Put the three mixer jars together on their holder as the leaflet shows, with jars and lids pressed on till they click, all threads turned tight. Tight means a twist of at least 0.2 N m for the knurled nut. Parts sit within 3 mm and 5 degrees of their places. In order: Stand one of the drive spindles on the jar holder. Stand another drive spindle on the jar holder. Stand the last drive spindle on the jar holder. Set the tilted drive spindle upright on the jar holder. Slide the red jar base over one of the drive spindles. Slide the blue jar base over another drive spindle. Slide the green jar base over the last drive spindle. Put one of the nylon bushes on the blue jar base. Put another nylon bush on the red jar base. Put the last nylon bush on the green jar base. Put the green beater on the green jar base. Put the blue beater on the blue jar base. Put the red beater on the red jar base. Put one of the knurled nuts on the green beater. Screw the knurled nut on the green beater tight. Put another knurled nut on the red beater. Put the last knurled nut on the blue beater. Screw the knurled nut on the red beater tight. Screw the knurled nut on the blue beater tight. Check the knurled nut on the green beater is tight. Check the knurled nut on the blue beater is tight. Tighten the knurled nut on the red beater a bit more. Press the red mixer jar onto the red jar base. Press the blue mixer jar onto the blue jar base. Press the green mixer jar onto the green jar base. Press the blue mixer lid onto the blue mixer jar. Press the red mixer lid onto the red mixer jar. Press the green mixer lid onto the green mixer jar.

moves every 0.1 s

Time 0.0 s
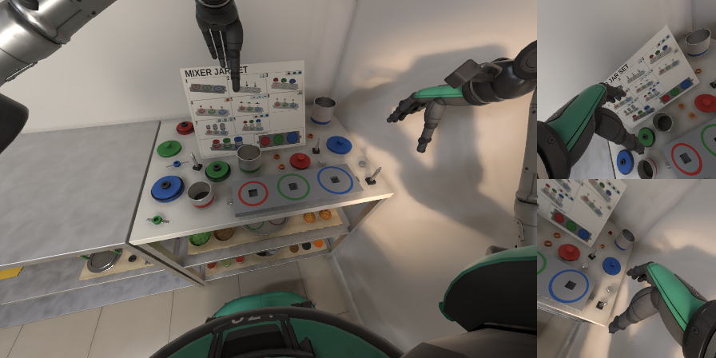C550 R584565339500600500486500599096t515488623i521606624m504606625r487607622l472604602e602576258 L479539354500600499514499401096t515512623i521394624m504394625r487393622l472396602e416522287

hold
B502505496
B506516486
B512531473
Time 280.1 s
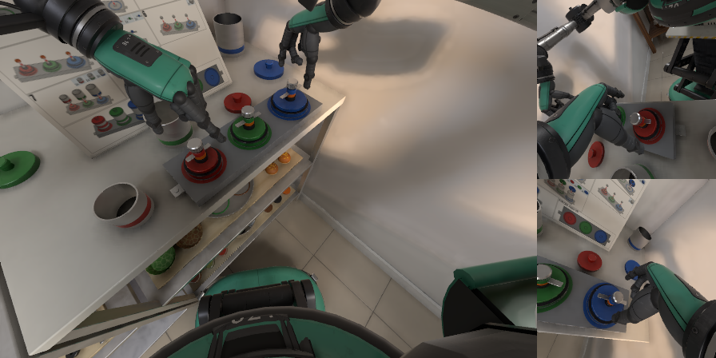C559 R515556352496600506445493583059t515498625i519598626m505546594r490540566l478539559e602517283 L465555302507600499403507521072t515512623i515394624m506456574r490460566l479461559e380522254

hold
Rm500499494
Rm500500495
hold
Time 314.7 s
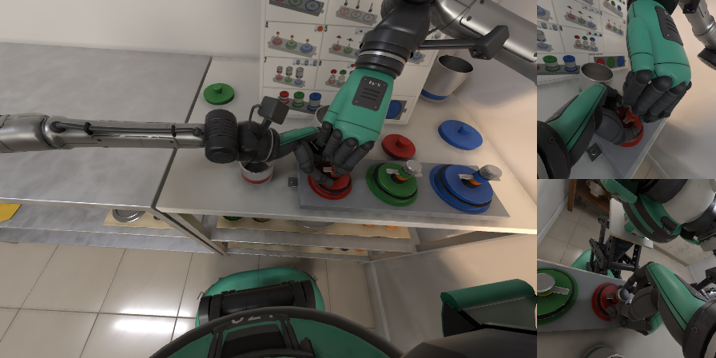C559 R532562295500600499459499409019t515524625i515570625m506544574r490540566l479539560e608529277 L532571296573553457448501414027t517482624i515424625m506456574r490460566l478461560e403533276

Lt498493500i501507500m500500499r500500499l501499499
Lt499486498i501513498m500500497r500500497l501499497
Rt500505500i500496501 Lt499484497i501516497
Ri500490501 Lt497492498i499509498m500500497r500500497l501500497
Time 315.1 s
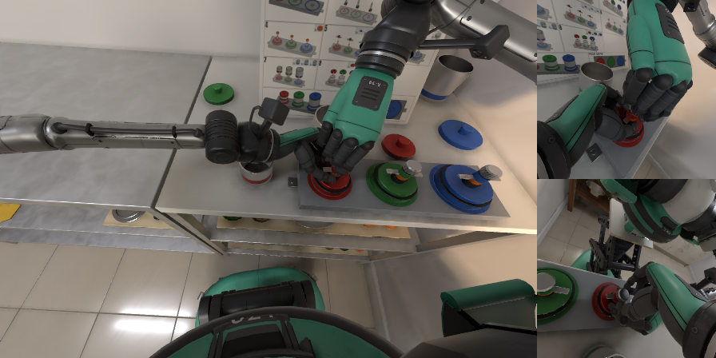C559 R532562295500600499459499409015t515526625i515569626m506544574r490540566l479539560e608529277 L532572295573554457448501414013t519473623i517434623m506456571r490460563l479460557e403534276

Rt500505500i500495500 L499507500t497496499i499504500m500500497r500500497
Rt500505500i500498499 L499508500t497498500i499501501m500500497l500500498
Rt500508498i501489497l500500499 Lt497500500i499499501m500500497r500500497l500500498
Rt502521493i504475492m500500497r500500498l500500498 Lt496501501i498497501m500500497r500499498l500499498
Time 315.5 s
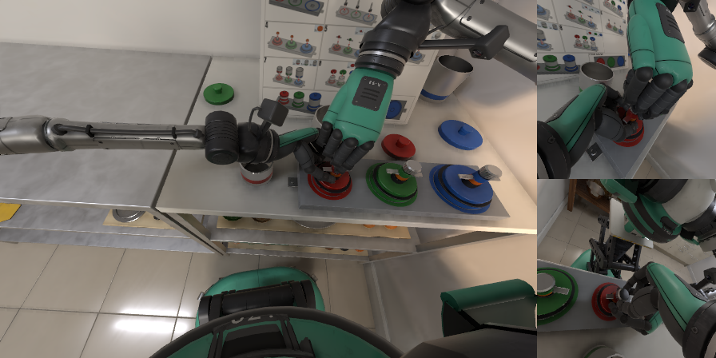C559 R532562295500600499459500409011t515529625i515566626m507544574r490540566l478539559e608529277 L532572296573553457449501414014t519473623i517434624m506456567r490460560l479460554e403534276

Rt503533485i507463483r500500497l501500497 Lt496502501m500500499l500499500
Rt504536483i508462481m500500497r500500497 Li498496501m500500502r500499501l500500501
Rt504534484i507463482m500500497r500500497l501501497 Lt496503500m500500503r500500502l501501502
Rt505533485i507464482m500500497r500500497 Li498496501m500500503r500500503l501501502
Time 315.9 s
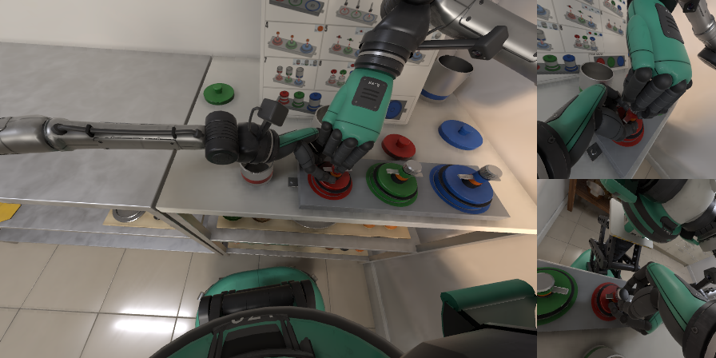C559 R532562295500600499459499409009t514530624i515564626m507544570r490540562l479540556e608529277 L532572295573553457448501414014t519474624i517434624m506456569r490459561l479460555e403534276

R501500500500503500500t505531487i507466484m500500497r500500497l500500498 Lm500500502
R501500500500510500500t505529488i506468486m500500497r500500497l500500498 Lt496503501i498495501m500500502r500500502l500500502
R501499500500516500500t504527490i505470488m500500497l500500498
R501500501500518500500t505524491i505473489m500500497r500501498l500501498 Lr500500501
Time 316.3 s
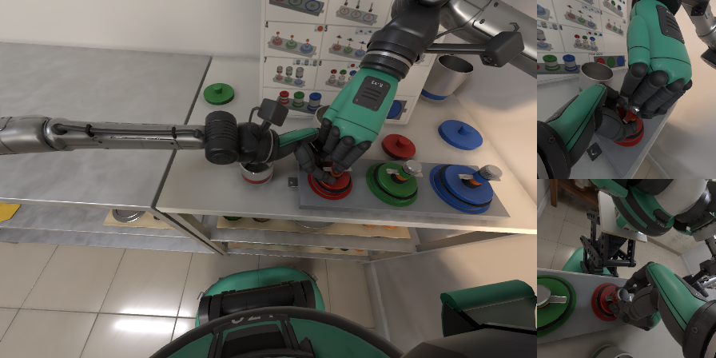C559 R532562295500600499445499416010t512530624i517564626m507544566r490540559l479540553e610529274 L532572295573553457448501414014t519474624i517434624m506456571r490460563l479461557e403534276

R501500501500518500500t506523492i504474490m500500497r500501498l500501498 Lm500500501
R501500501500518500500t507521493i503477491m500501498 Lr500500501
R501500501500519500500t506517495i500480493m500501498r500501499l500501499 Lt496503500
R501500500500519500500t507519494i498478492l500501499 Lm500500501l500500501
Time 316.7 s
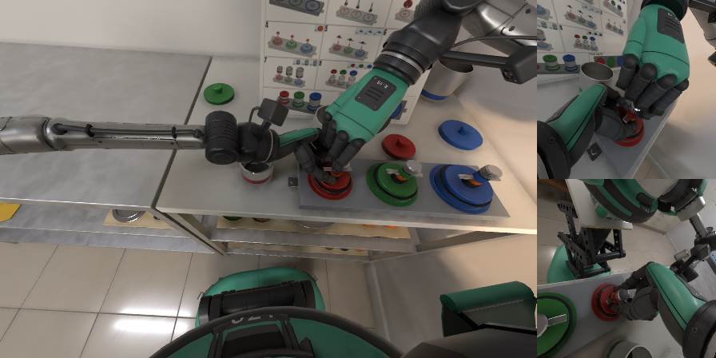C559 R533562295500600499425499434011t512529624i517564626m507545563r490541557l478541551e615528268 L532572295573553457448501414015t519474624i517434624m506456572r490460564l479461558e403534276

R501500501501519500500t509523492i501476490r499501499
R501500501500518500500t510525491r499501499
R501500501500518500500t510525491i502475490r500502499
R501500501500518500500t511528489i501472488
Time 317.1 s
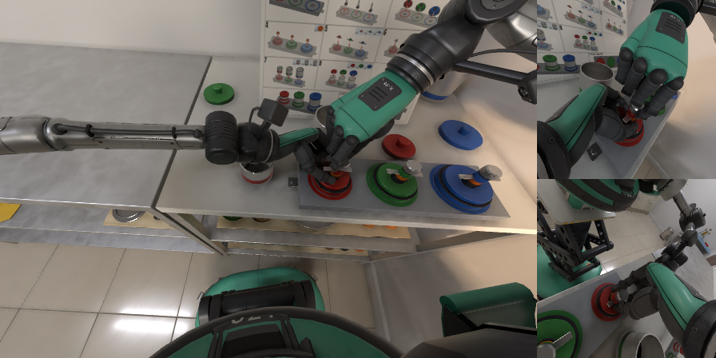C559 R532562295500600499410500456009t511530624i522563626m507545562r490543556l478542551e618527261 L532572295573553457448501414015t519475624i517434624m506456573r490460564l478461558e403534276

R501500500500514500500t512529488i499470486r500501500
Rt513529488i500470486
Rt513529488i504472488
hold
R501500501500501500500t513528489i503474489
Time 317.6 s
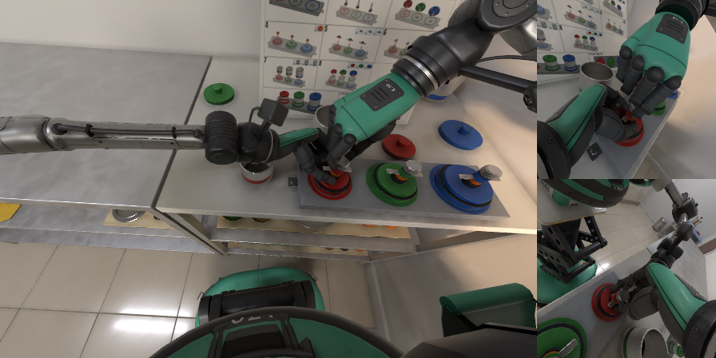C559 R532562295500600499407500464010t512529624i517563626m507545562r490543556l478542551e620527258 L532572295573553457448501414015t519475624i517433624m506456573r490460564l478461558e403534276

Rt513527490
hold
hold
Rt513528489i500473488
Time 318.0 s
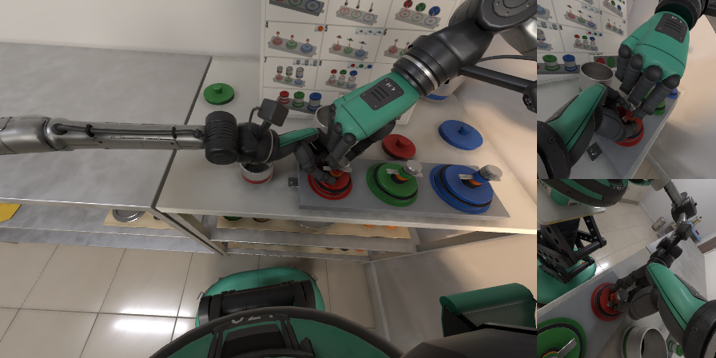C559 R532562295500600499406500465010t514529624i520563626m507545562r490543556l478542551e620526258 L532572295573553457448501414015t519475624i517434624m506456573r490460564l478461558e403534276

hold
hold
Rt511528489i505475490
hold
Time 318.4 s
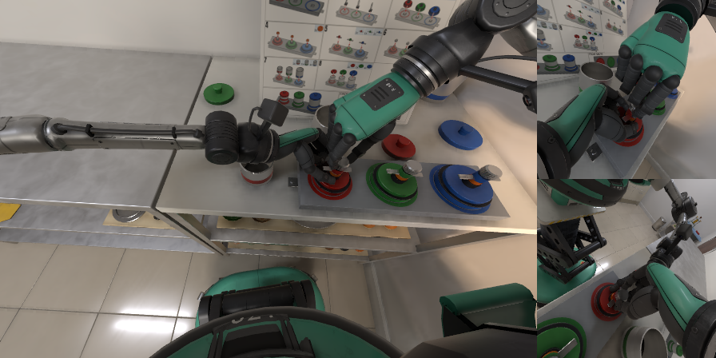C559 R532562296500600500406500465011t519529624i525563626m507545562r490543556l478542551e620526258 L532572295573553457448501414016t519475624i517434624m506456573r490460565l478461558e403534276

Rt499521493i500477491
R501499499t497516495i489486494
R500499500499500500500t499510497i490490496
Rt503509498
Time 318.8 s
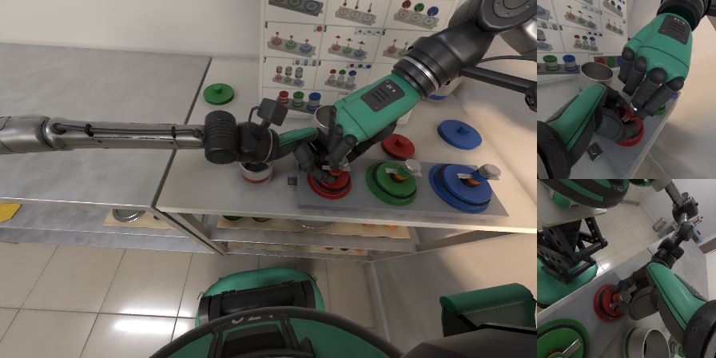C559 R533562295500600498407500464011t512528624i518563626m507545562r490543556l478542551e620527258 L532572296573554457449502414016t519475624i517433624m506456573r490460565l478461558e402534277

R499500504t504509498i499490497
R500500503t504508499i499492498 L500509500
Rt503508499m500500501
R501500503t503507499i499493498m500500502r500499501l501499501
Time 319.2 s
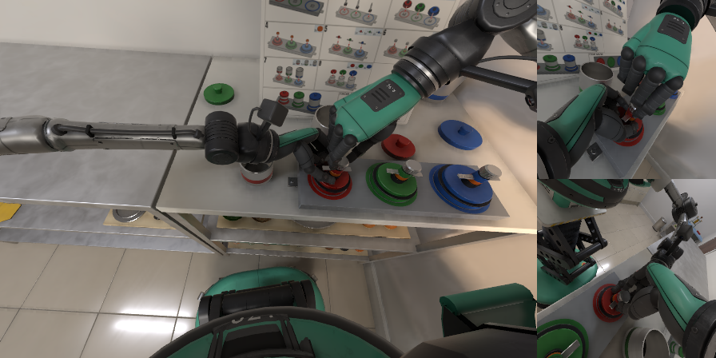C559 R533562294500600498407500464012t513527625i516564626m507545563r490543556l478542551e620527258 L532572296573553457448502414016t519475624i517433624m506456573r490460565l478461558e403534276

Ri500493498r500499502l501499502
Rt503506499m500499502
Rm500499502r500500502l500500502
R501499501i501493498m500499502
R501496500t502505499m500500502
R501494499499500500500r500499501
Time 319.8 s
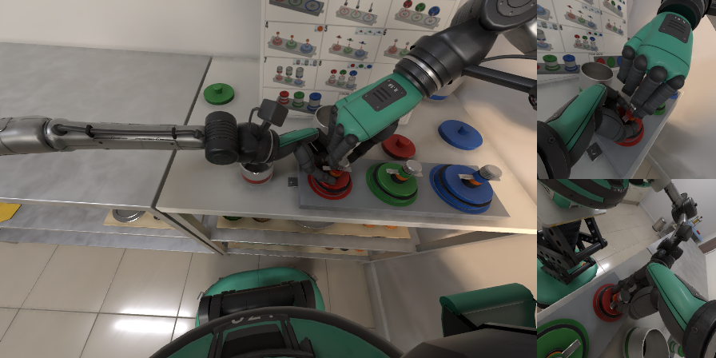C559 R533562294500600498406500465012t513528625i516565626m507544566r490542559l478541554e620526257 L532572295573553457448502414016t519475624i517433624m506456573r490460565l478461558e403534276

R501492500l501499501
R501490500
R501491501i500496499m500500501
R501492501
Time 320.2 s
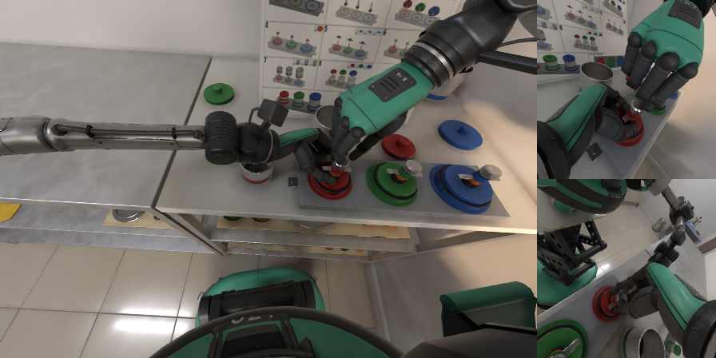C559 R533558294500600498407499465004t515532624i516558624m507544567r490541560l479540554e620526258 L532572295573553457448502414016t519475624i517433624m506456573r490460565l478461558e403534276

R500492501
R500502501t500498501i499504501m499500507r500499506l500499505
Rt500502500i500500501m499500505r500499505l500499504
Ri500499500m500500502r500500502l500500501
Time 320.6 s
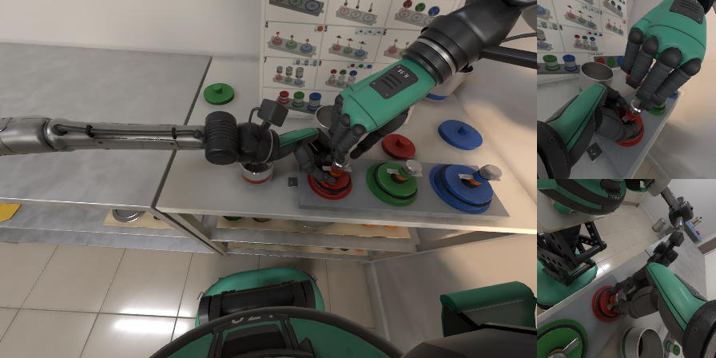C559 R533558294500600497407499465006t515532624i516561625m506544572r490540564l479539558e620526258 L532572295573553457448502414016t519475624i517434624m506456573r490460565l478461558e403534276

Rt500504499i500497499m500500497r500501498l500501498
Ri500497499r500500497
Rt500499501i500503501m500500502r500500502l500500502
R501499501m500499504r500500502l500500502
